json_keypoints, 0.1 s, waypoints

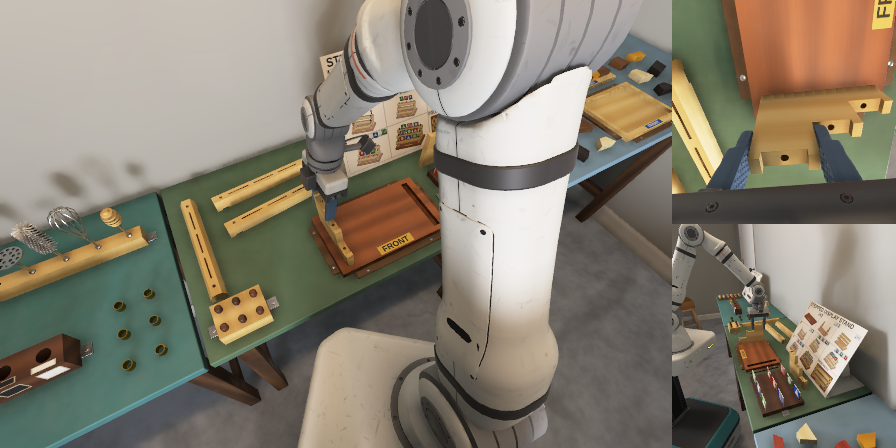R 408 266 102, -8 4 -100, -79 -61 4, 54. Camera -7 162 673, 54 10 -83, 18 -98 0
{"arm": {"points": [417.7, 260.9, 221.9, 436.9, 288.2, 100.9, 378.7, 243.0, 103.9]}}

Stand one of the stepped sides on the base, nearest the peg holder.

{"arm": {"points": [421.4, 252.7, 219.2, 434.7, 282.0, 99.3, 384.4, 242.8, 101.1]}}
